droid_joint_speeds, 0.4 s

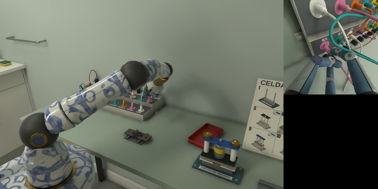R joints 39 65 55 68 -12 45 -65, 724 17 96, 36 56 -75, 41 63 66, 9, tips 0 21 120, 9 1 146, -7 2 146. Torso joints 537. Base. Camera -259 -603 626, 75 52 -41, 55 -83 -5

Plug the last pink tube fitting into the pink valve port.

[0.00, 0.00, 0.00, 0.00, 0.00, 0.00, 0.00, 0.93, 0.000, 0.000, 0.000, 0.030, 0.016, 0.007, -0.033, 0.018, 0.010, 0.000, 0.000, 0.000, 0.000]
